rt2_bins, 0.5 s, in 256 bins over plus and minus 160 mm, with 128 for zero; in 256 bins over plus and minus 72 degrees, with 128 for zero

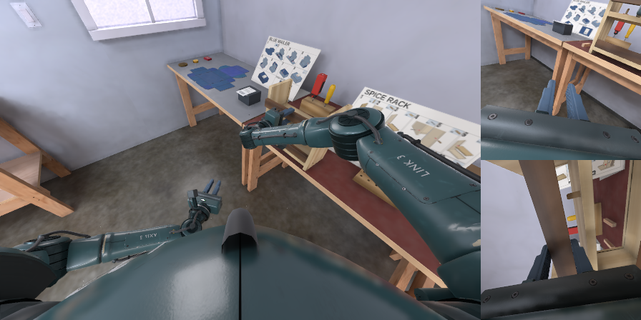R 655 -193 1001, 64 -77 1, 1 -1 -100, 34. L 464 101 810, 95 -25 -19, -25 -97 0, 20. Base. Head 0 49. Camera 108 0 1359, 66 0 -75, 0 -100 0

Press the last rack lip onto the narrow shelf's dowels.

0 131 120 128 128 128 129 253 128 128 128 128 128 128 209 128 128 128 128 128
